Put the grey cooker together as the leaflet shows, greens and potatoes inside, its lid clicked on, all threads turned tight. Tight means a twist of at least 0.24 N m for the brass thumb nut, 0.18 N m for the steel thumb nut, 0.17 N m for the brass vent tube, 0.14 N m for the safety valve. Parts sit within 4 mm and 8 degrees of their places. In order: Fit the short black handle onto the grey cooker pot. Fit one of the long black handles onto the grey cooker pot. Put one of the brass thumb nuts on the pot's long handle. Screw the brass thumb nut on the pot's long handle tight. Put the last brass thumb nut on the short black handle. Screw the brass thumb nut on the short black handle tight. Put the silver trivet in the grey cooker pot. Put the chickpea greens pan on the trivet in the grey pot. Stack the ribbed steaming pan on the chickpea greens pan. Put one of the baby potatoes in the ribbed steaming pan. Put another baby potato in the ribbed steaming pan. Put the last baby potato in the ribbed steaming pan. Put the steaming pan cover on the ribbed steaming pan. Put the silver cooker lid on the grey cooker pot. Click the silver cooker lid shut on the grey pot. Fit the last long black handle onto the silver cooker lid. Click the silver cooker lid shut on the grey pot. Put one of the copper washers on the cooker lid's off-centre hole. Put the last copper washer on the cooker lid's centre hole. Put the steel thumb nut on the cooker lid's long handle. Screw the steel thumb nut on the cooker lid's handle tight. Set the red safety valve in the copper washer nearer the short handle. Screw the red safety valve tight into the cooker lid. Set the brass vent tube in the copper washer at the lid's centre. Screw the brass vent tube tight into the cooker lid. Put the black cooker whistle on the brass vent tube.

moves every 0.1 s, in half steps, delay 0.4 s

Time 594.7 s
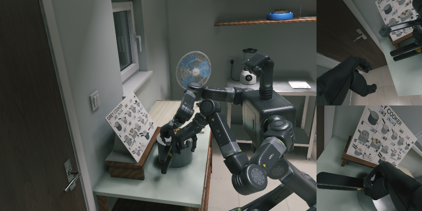C522 R502677549499600500419499559015t512525624i515566625m506543573r490540565l479539559e545629611 L521652490501600500600499505045t515483624i524424625m506423626r490459566l479461560e575656441

R506498503498382500500e513522597
R504498503498388500500t501499500i500501500
R504498501498394500500i499502500e513520556
R502498500498400500500
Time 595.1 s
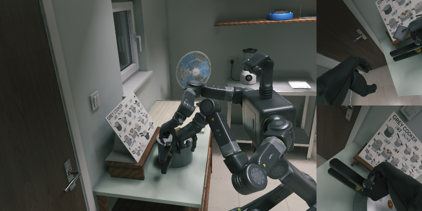C522 R502677549500600501401500511019t513522624i516570625m506544574r490540567l478539560e546628621 L521652490500600500600500505045t515483624i524424625m506423626r490459566l479461560e575655441

R502496500498404500500t501500500
R502498502498406500500
R502498502498406500500
R502498502498404500500
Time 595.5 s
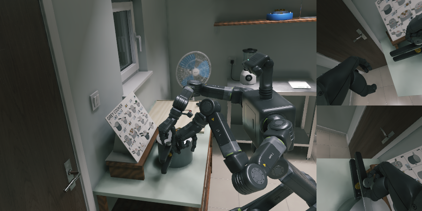C522 R502677549500600501421501438021t514521624i515572625m506543574r490540567l478539560e548633637 L521652490501600500600499505045t515483624i524424625m506423626r490459566l479461560e575656440

R504498501498428500500
R504498501498466500500
hold
hold
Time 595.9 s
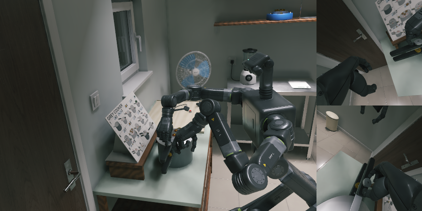C522 R502677549500600501477501403021t515521624i515572625m506543574r490540567l478539560e548640638 L521652490501600500600500505045t515483624i524424625m506423626r490459566l479461560e575655440

hold
hold
hold
hold
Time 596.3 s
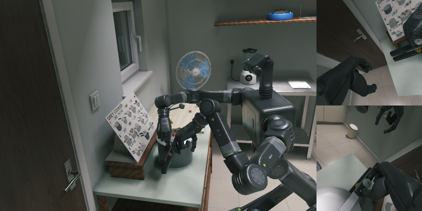C522 R502677549500600500500500400021t515521624i515572625m506543574r490540567l478539560e546644633 L521652490501600500600499505045t515483624i524424625m506423626r490459566l479461560e575655440

hold
R502500502t500504500i500498500
Rt500505500i500496500
R502500502
Rt500503500i500496500
Rt500499500i500501500
Rt501507499i501494499m500500499r500500499l501500499
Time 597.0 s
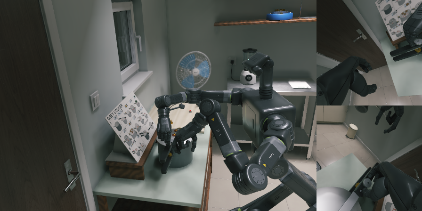C522 R502677549500600500500500400021t515522624i515572625m506543574r490540567l478539560e546644633 L521652490501600500600499505045t515483624i524424625m506423626r490459566l479461560e575655440

Rt501517495i502485496m500500497r500500497l501500497
Rt502526491i503476492
Rt502526490i503476491m500500497r500500497l501500497
R502498500500506500500t502527491i504475491m500500497r500500497l501500497
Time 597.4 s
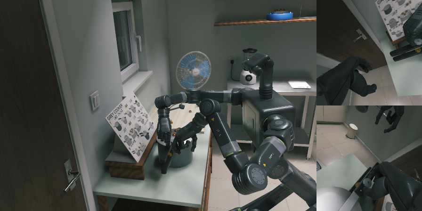C522 R502677549500600500500500400016t515525624i515569625m506543574r490540567l478539560e546644633 L521652490501600500600499505045t515483624i524424625m506423626r490459566l479461560e575655440

R502498500500538500500t502526491m500500497r500500497
R502498500500572500500t502525492i504477492m500500497r500500497l500500498
R502498502500590500500t502518495i502486496m500500497r500500497l500500498
R502498502500592500500t502509498i501494499m500500497l500500498
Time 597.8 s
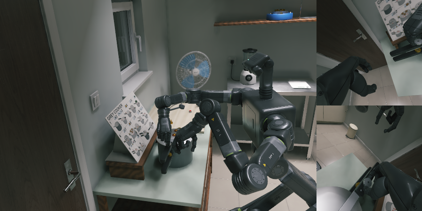C522 R502677549500600500499500400011t516528624i515566624m506543570r490540563l479539557e546644633 L521652490501600500600499505045t515483624i524424625m506423626r490459566l479461560e575655440

R500500502500594500500t502506499i501496499m500500497r499501497l500501498
R500500502500596500500i501496499e496472481
R500498502500600500500m500501499l500501499
R500498500500606500500t503510498i501492498r500502499l500501499
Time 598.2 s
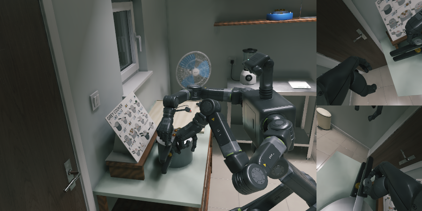C522 R502677549500600501452501412012t514528624i515566625m506543566r491540559l479539554e548640639 L521652490500600500600500505045t515483624i524424625m506423626r490459566l479461560e575655440

R500498500500614500500t503514496i501488497m500501499
R500498502500620500500t503515496i501488497l500501499e487476403
R500498502502624500500t503516496i501488497r500501499
R500498502502608500500t502510498i501493498
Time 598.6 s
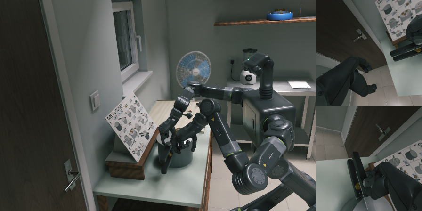C522 R502677549501600500407501463013t514527624i516566625m506544564r490541557l479540552e548634636 L521652490501600500600499505045t515483624i524424625m506423626r490459566l479461560e575656440

R502496502502566500500t500502500i500499500r500499500e501492436
R502496502502518500500t501499500i500501500r500499501l500499501e505478478
R501496504502480500500t502499500i501502500e505476511
R501496504500450498500t502498500i501502500
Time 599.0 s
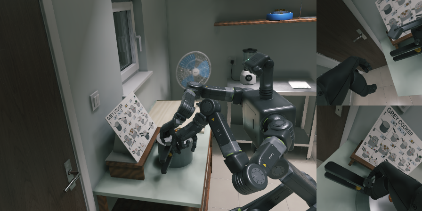C522 R502677549500600499410500544013t513527624i515565625m506545563r490543556l478541551e545630618 L521652490501600500600500505045t515483624i524424625m506423626r490459566l479461560e575656440

R504496503498418498500i500503500
R504498501498396498500t500498500
R504498503498386500500
R504498503498386500500t500498500i500502500m500499504r500499502l501500502
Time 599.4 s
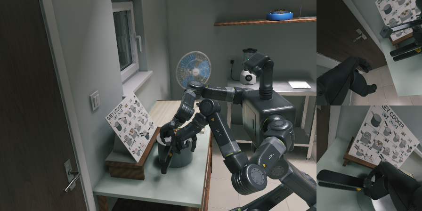C522 R501677549500600500413499550017t513524625i516567625m506545563r490542557l478540552e546627612 L521652490501600500600499505045t515483624i524424625m506423626r490459566l479461560e575656441

R504498501498390500500m500498507r500500504l501499504e513532570
R504498501498394500500t501499500i500502501m500499508r500499503l500499503
R502498500498400502500m500500506r499501504l500499505
R502496500498404500500m500501504r500500504
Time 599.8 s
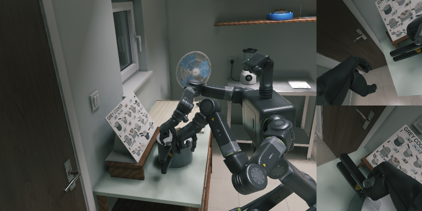C522 R502677549501600500402501481020t514522625i516569625m506545563r490542557l478540552e547629629 L521652490500600500600500505045t515483624i524424625m506423626r490459566l479461560e575655441

R502498502498406500500t500506500i499495500m500501503r500499505l501500504
R502496500498404500500t501506499i500494499r500499503
R502498502498412500500t501515497i501486497m500500499r500500499l501500499e486544452
R504500501498446500500t500502499i500497499m500500501r500500501l501500500
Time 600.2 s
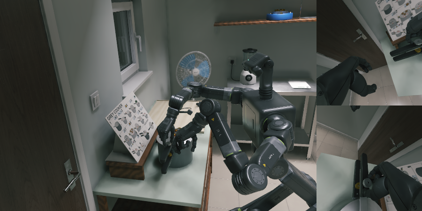C522 R502677549500600501440501420021t515521625i516572626m506543572r490541562l478539557e548636639 L521652490501600500600499505045t515483624i524424625m506423626r490459566l479461560e575656440

R504502503498492500500t500510498i501490498m500500499r500500499l500500499
R504502503500542500500t501519495i503481494m500500497r500500497l500500498
R502502502502578500500t502526491i504475490r500500497
R502500502500594500500t503524492i504478492m500500497r500500497l501500497
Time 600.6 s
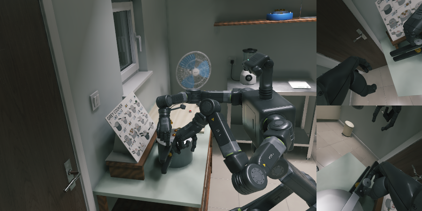C522 R502677549500600500498500400013t516527624i515566625m506544573r490540565l479539559e546644633 L521652490501600500600500505045t515483624i524424625m506423626r490459566l479461560e575656440

R500500502500596500500t503520494i503480494m500500497r500500497e507458519
R500500502500594500500t503516496i503484496m500500497l501501498e504450503
R502500502500596502500t503513497i501487496m500500497r500500497l500501498
R502500502500600502500t502509498i501490497m500500497l500500498
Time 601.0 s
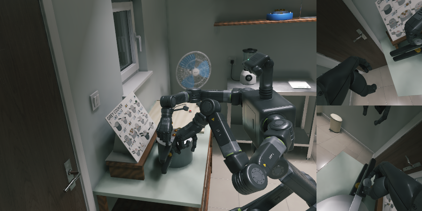C522 R502677549500600501465501406011t514528624i515565625m506544570r490540562l479539557e547644636 L521652490500600500600500505045t515483624i524424625m506423626r490459566l479461560e575655440

R500502502500608500500t502507499i500493498m500500497r500501497l500500498e488464438
R500500502502616500500t502505499i501495499m500501498r500501499l500501498
R500500502502624500500t502504499i501497499r499502500l500501500
R500500502502626500500t501504499i500498499m500500502r499501502
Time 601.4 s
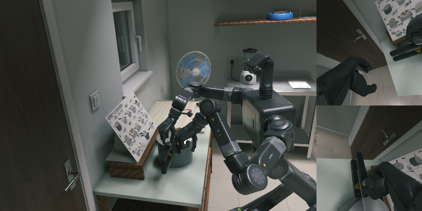C522 R502677549500600500414500449012t514527624i516565625m507544567r490540559l479540554e548636638 L521652490501600500600499505045t515483624i524424625m506423626r490459566l479461560e575656440

R502500502502600500500t501502500i500499500m500500501r500500501e497490403
R502498502502554500500t501501500i500500501m500499500r501499499l500499500
R501496504502508500500t501500500i500501500m500500499e504478484
R503496505502474500500t500499500i500501500l500500499e504480517
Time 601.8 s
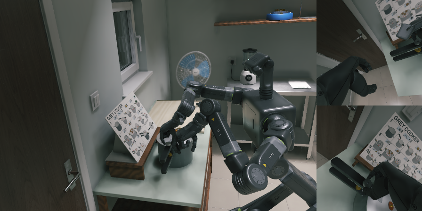C522 R502677549500600499404501529014t515525624i516565625m507545564r490542558l479541552e546630622 L521652490500600500600500505045t515483624i524424625m506423626r490459566l479461560e575656440

R503496505500444500500t500498500i500502500
R504498503500412498500t500498500i500503500
R502496500498392500500t500497500i500504500m500500502r500500502l501500501
R504496501498384500500i500504500m500499505r500498503l501498503
